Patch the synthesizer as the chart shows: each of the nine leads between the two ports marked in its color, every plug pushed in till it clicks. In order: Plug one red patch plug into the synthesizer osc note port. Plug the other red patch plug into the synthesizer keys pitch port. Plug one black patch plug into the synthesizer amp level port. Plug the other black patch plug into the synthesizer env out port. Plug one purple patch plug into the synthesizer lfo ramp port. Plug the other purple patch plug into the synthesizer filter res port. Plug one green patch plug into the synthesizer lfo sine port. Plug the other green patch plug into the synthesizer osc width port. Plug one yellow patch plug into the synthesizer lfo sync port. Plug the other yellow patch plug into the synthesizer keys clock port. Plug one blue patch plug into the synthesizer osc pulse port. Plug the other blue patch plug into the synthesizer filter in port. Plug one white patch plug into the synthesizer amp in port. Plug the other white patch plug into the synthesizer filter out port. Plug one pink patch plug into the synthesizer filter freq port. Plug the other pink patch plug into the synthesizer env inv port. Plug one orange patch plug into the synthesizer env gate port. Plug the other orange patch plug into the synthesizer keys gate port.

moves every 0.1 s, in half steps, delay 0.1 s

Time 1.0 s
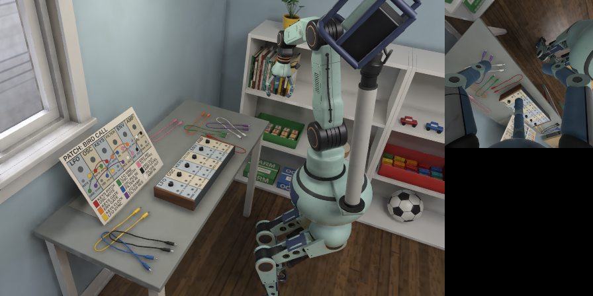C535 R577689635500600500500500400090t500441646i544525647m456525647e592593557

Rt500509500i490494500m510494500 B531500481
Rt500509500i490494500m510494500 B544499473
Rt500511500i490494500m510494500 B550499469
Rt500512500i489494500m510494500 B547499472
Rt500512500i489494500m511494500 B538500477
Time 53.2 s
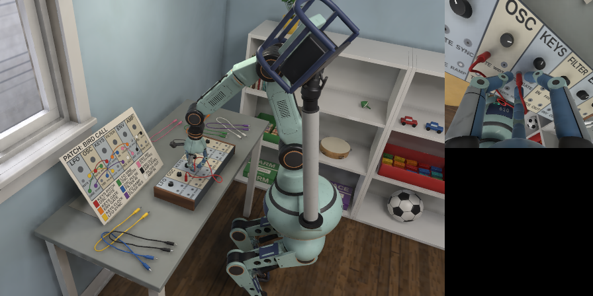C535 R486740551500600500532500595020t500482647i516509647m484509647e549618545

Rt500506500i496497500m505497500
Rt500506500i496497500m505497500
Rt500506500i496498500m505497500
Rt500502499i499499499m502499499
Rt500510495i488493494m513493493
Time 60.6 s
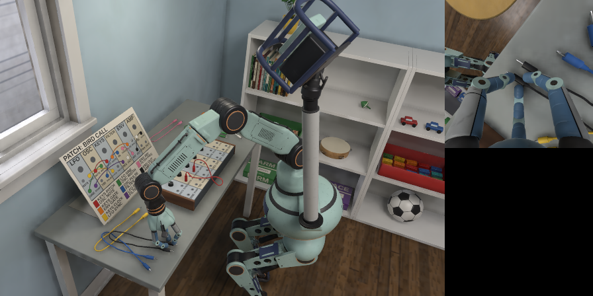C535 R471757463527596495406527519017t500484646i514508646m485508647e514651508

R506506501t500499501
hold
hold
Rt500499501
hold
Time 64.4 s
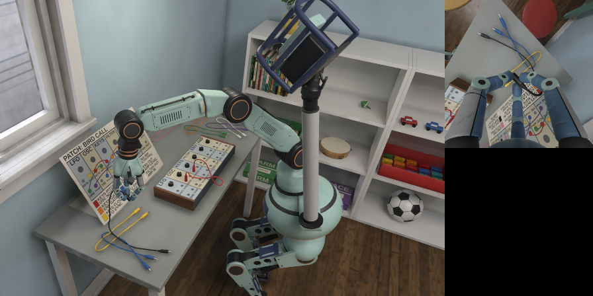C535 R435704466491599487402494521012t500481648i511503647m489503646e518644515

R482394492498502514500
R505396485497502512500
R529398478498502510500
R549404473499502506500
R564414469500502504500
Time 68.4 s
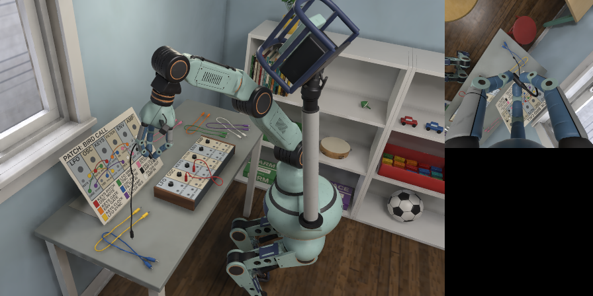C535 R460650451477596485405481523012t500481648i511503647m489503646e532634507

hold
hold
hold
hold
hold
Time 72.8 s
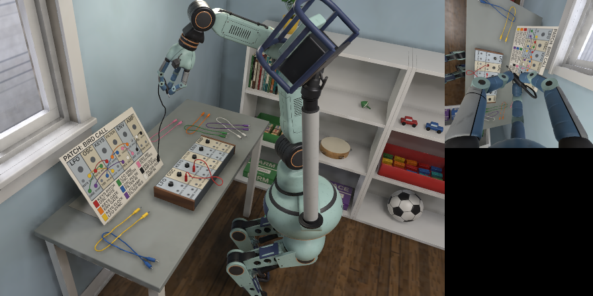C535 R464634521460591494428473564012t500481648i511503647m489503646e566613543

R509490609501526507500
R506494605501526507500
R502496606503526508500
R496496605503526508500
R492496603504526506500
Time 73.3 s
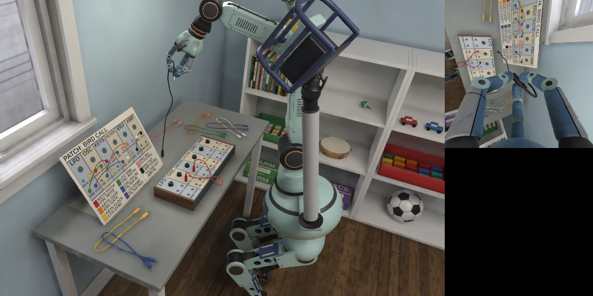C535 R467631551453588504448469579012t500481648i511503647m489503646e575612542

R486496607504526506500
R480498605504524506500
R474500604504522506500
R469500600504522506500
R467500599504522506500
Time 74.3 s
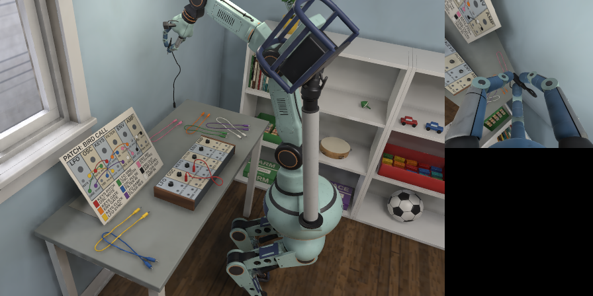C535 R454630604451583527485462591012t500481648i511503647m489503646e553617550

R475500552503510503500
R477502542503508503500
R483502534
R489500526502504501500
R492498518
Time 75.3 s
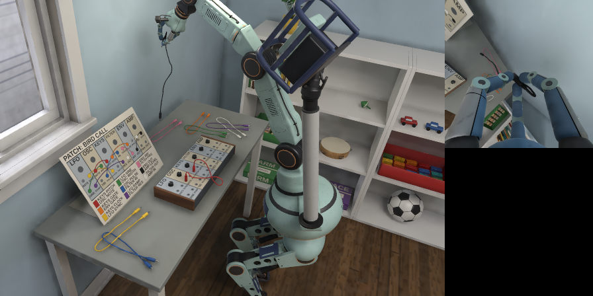C535 R447630621452581533494460591012t500481648i511503647m489503646e541624561

hold
hold
hold
hold
hold
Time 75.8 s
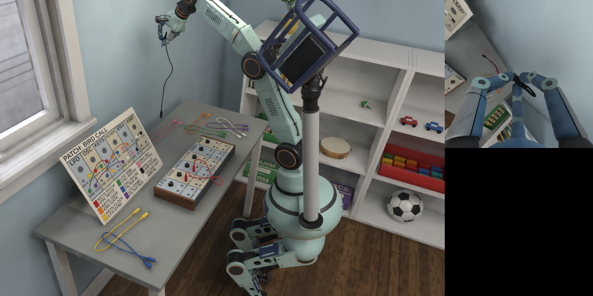C535 R447630621452581533494460591012t500481648i511503647m489503646e541624561

hold
hold
hold
hold
hold
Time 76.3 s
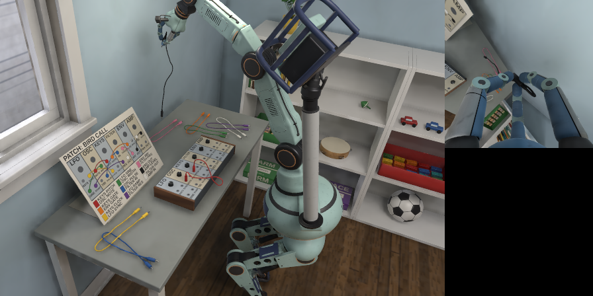C535 R447630621452581533494460591012t500481648i511503647m489503646e541624561

hold
hold
hold
hold
hold
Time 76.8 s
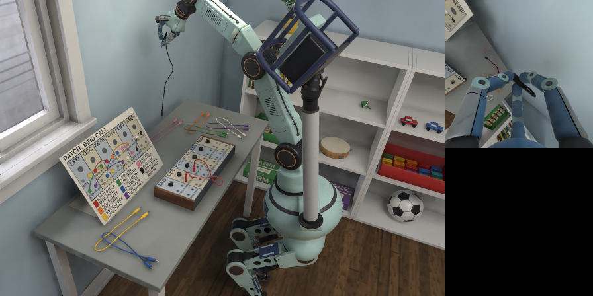C535 R447630621452581533494460591012t500481648i511503647m489503646e541624561

hold
hold
hold
hold
hold
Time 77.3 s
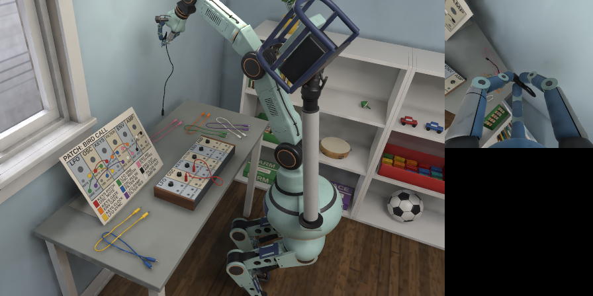C535 R447630621452581533494460591012t500481648i511503647m489503646e541624561

hold
hold
hold
hold
hold
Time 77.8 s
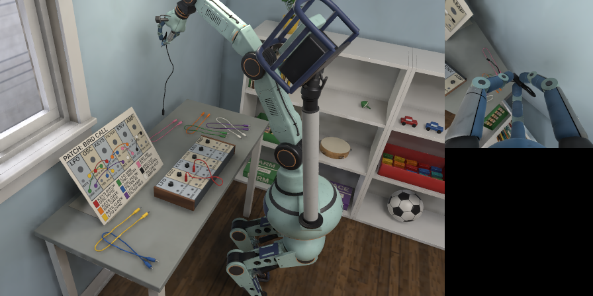C535 R447630621452581533494460591012t500481648i511503647m489503646e541624561

hold
hold
hold
hold
hold
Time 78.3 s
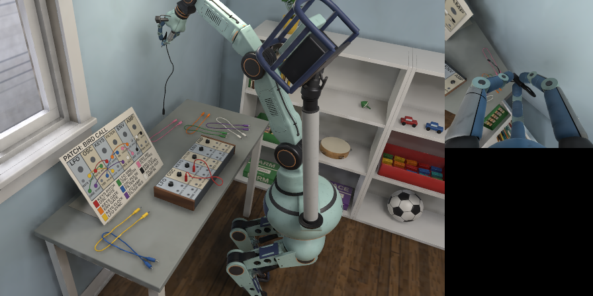C535 R447630621452581533494460591012t500481648i511503647m489503646e541624561

hold
hold
hold
hold
hold
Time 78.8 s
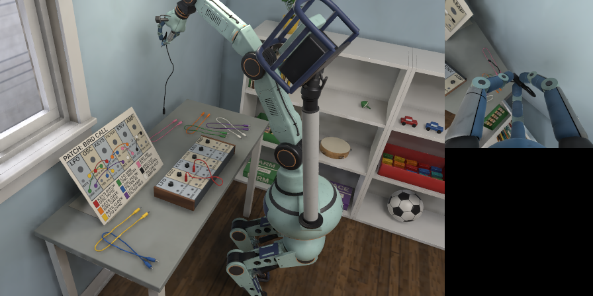C535 R447630621452581533494460591012t500481648i511503647m489503646e541624561

hold
hold
hold
hold
hold
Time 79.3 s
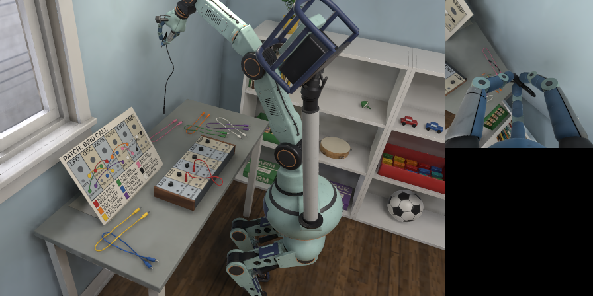C535 R447630621452581533494460591012t500481648i511503647m489503646e541624561

R498520499
R498546499
R500570500
R502590501
R501606498501504498500
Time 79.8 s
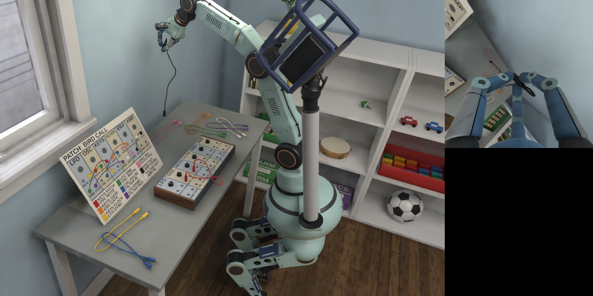C535 R447639621452581533494460591012t500481648i511503647m489503646e545621557

R499614497503506497500
R501620498507510494500
R503618497508514491500
R516616494510518487500
R535606489511520485500
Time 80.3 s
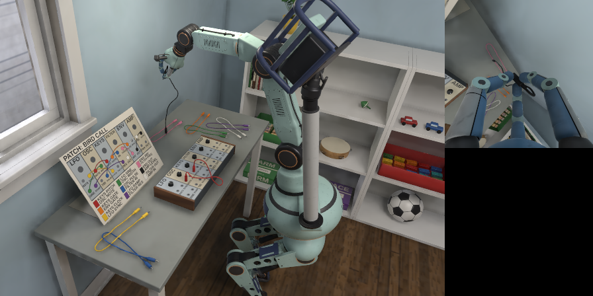C535 R447671621458582540499456590012t500481648i511503647m489503646e549619553

R562592483514522484500
R583574480514524484500
R596554476512526483500
R605544474511526481500
R609538476511526479500
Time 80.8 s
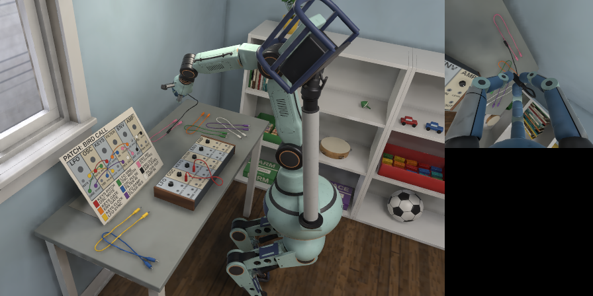C535 R466694617480581556510445583012t500481648i511503647m489503646e554616548

R608536477511526479500
R606542477509526480500
R602550477508524482500
R592566479508522482500
R577582484505520483500
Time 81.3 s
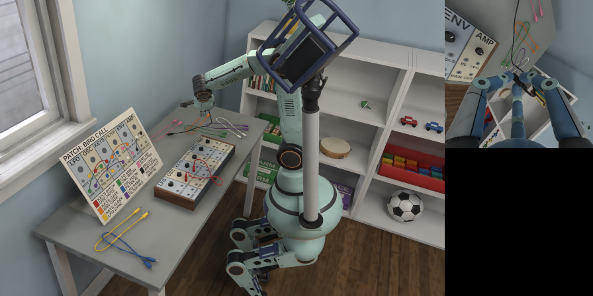C535 R496706610507576565517435574012t500481648i511503647m489503646e562614544

R552592490505518485500
R531594494503514488500
R517580496501508492500
R510562498
R505540498500502500500
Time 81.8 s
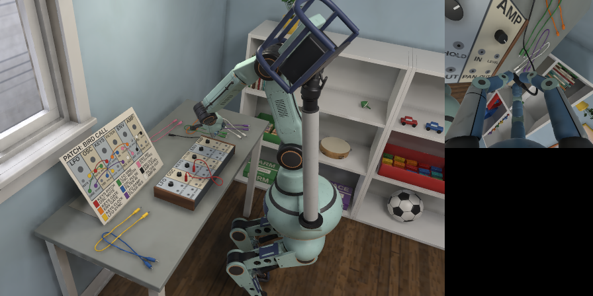C535 R509729607525571566519429568012t500481648i511503647m489503646e548619548

R503526499
R501514498
R500506500
R500502500
hold
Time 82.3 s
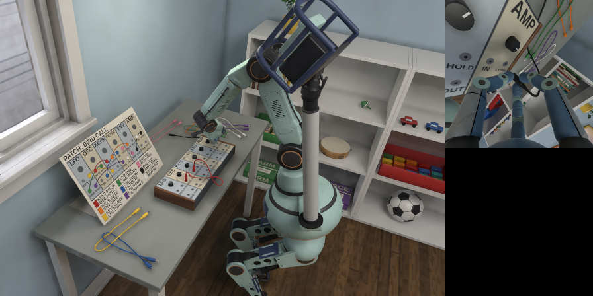C535 R510735607525571566519429568012t500481648i511503647m489503646e543621549

hold
R497508501500500504500
R497516503503500508500
R499516502502500505500
R500514500
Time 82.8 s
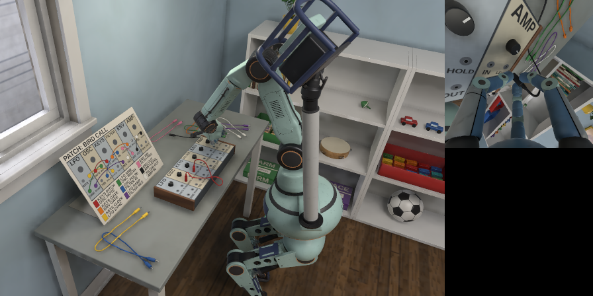C535 R509737607523571567522429567012t500481648i511503647m489503646e542622550

R500510500
R500508500
R500506500
R500504500
hold
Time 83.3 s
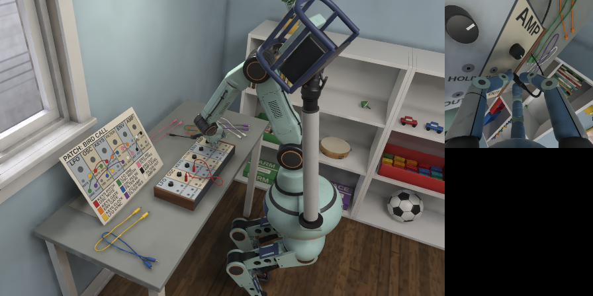C535 R509740607523571567522429567012t500481648i511503647m489503646e540623550

hold
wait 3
R501504498
hold
R501506498
R501508498
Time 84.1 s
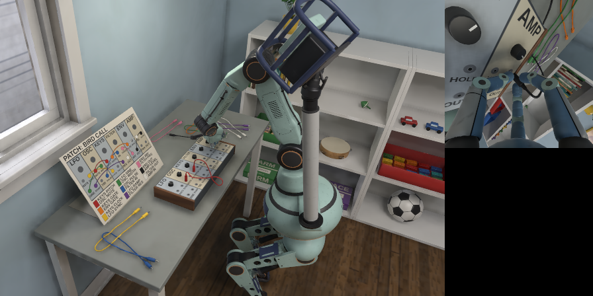C535 R509740607523571567522429567012t500481648i511504647m489503646e540623550

R501508498
R500508500
hold
hold
hold
hold
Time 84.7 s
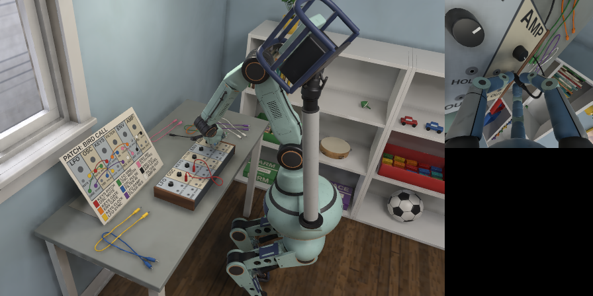C535 R509741607522571567522429567011t500482648i511504647m489503646e539623550

hold
R500502500491502505500i492497496m508498496
R502502501481506509500t500501500i499500500m501500500
R504498506465512515500t500497500i502501500m498501500
R503496508449518521500t500495500i503502500m497502500
R504492511442520527500t500495500i506505499m493505500
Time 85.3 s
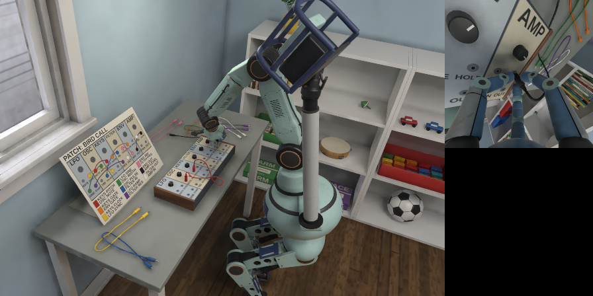C535 R510742607520584551532445577015t500481648i513505647m487504647e544621551

R503490512441522529500t500499499i506506499m495505500
R501492512448518525500t500501499i504504500m497504500
R499496508455514522500t500502499i501502500
R500498504471510516500
R501498503483506510500m500501500
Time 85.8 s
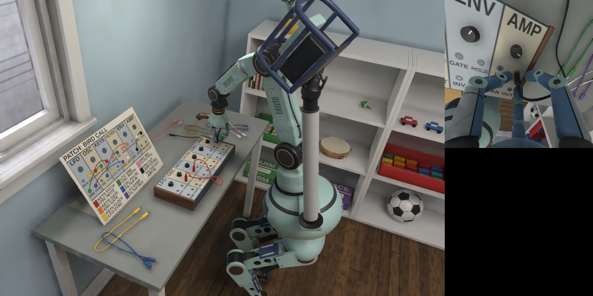C535 R510740608503600505553494584025t500479647i518510647m482509647e550619556

R501500498492502503500
hold
hold
hold
R499500497t500505500i496498500m504498500
R498502495
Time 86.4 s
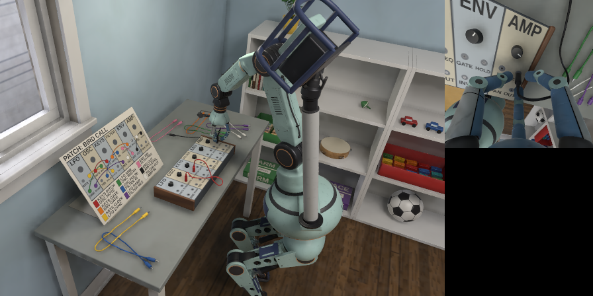C535 R510740608500600500555500584025t500479646i518510646m482510647e550619558

R498502495t500505500i496498500m504498500
Rt500505500i496498500m505498500
Rt500505500i496498500m505498500
Rt500505500i496497500m505497500
Rt500505500i498499500m505497500
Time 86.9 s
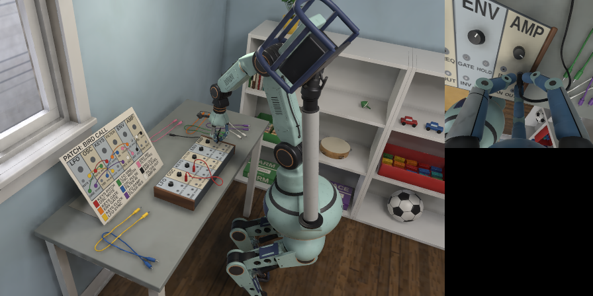C535 R510741607500600500555500584011t500487646i513507647m488507647e550619558

Rt500501500i498499499m502499499
R500506500t500509495i487493492m512493492
R498512499t500517489i477487484m522487483
R498514499t500520487i474485481m526485480
R500516500t500520487i472484479m527485479
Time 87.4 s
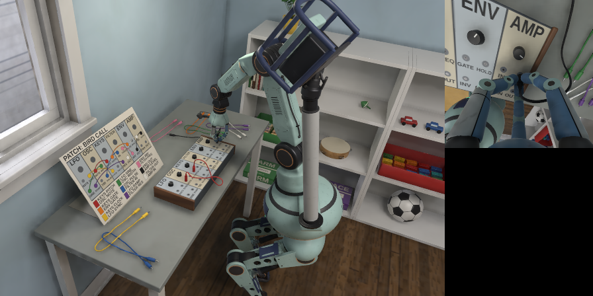C535 R510741607500600500555500584006t500491646i511506646m491505646e550619558

R500518500
R500518500
R500516500
hold
R500508500
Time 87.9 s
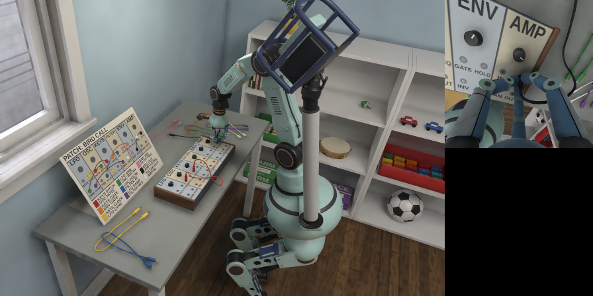C535 R509743607500600500555500584005t500492645i511506646m491505645e549620559

R500504500
hold
R500504500
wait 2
R500502500t500510494i485492491m515493491
R500498500t500501500i499500500m501500500
R500488500t500498500i502501500m498501500
R500476500t500496500i503502500m497502500
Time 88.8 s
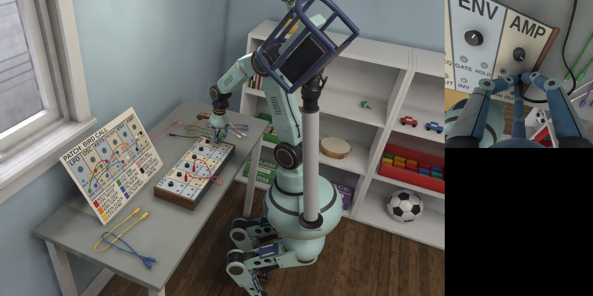C535 R509742607500600500555500584008t500490646i512507647m490506646e549620559

R500456500t500497499m498501499
R497444501
R495444502t500497500i499500500m498501500
R487446505498502499500t500497501i499500500
R474436510497512501500i500500501m498501501
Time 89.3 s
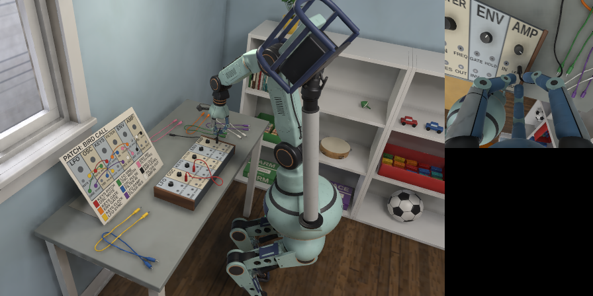C535 R509729607500600500555500583014t500486645i514508646m487507646e554617554

R460424517496524505500t500498501i501500500
R441430524493532506500
R424446530493538506500
R411470533492544508500
R404486534492546509500
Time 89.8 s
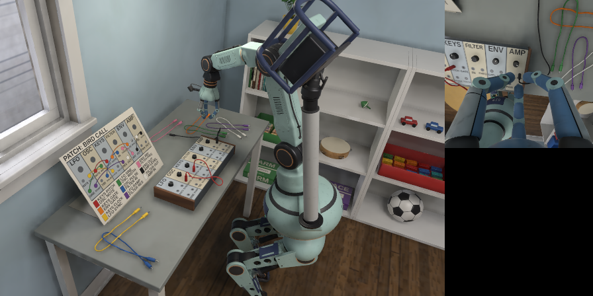C535 R493712613495600496575506566017t500483646i515508646m486508647e553618555

R401496537493550510500
R403502538495550511500
R403514536496550514500
R409530534498550514500
R420554528498548514500
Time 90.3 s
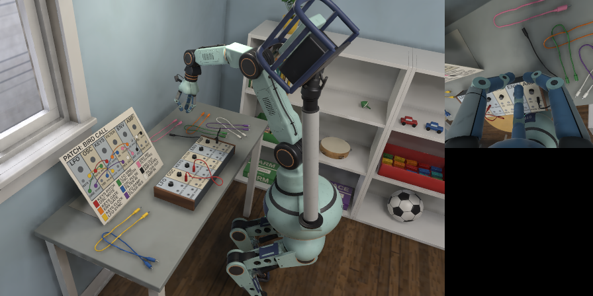C535 R467713623484599495596517524017t500483646i515508646m486508647e539627568

R438574523499544513500
R459588515500538511500
R474594508502532510500
R488582503503522508500
R495564502502512505500
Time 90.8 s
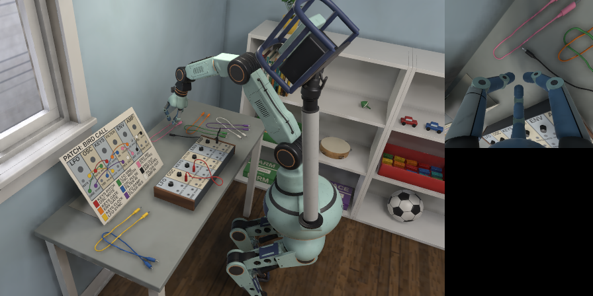C535 R454734628475597502596525490017t500483646i515508646m486508647e529637575

R497544501501506503500
R498526499
R500512500
R500506500
hold
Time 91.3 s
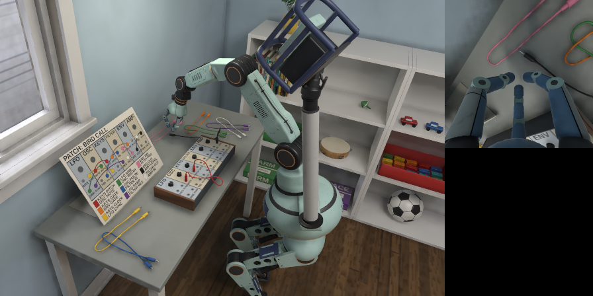C535 R453742628474596504595527486017t500483646i515508646m486508647e527640576

hold
hold
R501516518
R501532533500498500500
R499546537
R498550530
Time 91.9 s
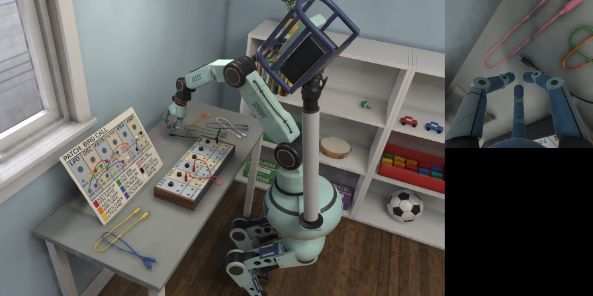C535 R453745631474596504595527486017t500483646i515508646m486508647e525643579

R500548520
R500540511
R500526504
R500516500
R501508498
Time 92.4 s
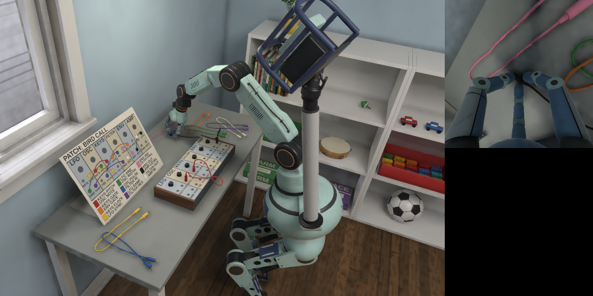C535 R453757637474596503596527487017t500483646i515508646m486508647e522650584

R501508498
hold
hold
R498506499
R496504498t500499501
R496506500
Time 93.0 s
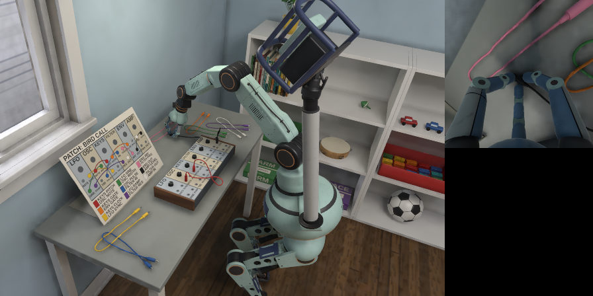C535 R453758637473596504595527487017t500484646i515508646m486508647e522650584

R496506500
hold
Rt500499501
hold
hold
Rt500499501
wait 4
R501502498
R501498498
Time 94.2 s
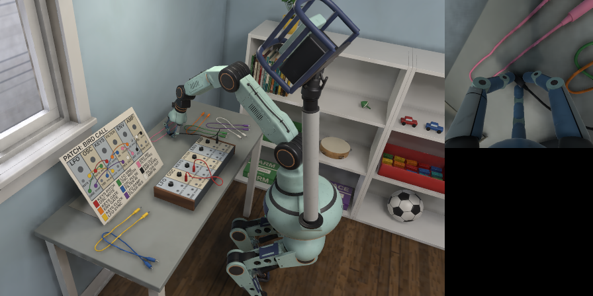C535 R452758637473596504595527487017t500483647i515508646m486508647e521650584

R501490498
R501480498
R501474498
R500470496t500501499
R501454487
